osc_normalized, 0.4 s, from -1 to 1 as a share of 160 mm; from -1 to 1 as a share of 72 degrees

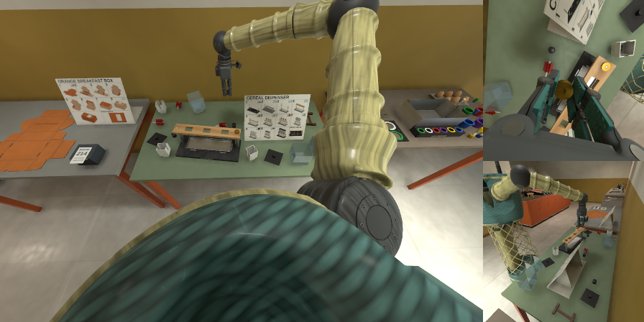R 828 -435 1089, 0 -1 -100, -87 49 0, 24. Base. Head -34 57. Camera 109 -41 1635, 45 -30 -84, -56 -83 0

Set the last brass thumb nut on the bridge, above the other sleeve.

[0.092, 0.291, -0.127, 0.003, 0.000, 0.158, 0.74, 0.000, 0.000, 0.000, 0.000, 0.000]
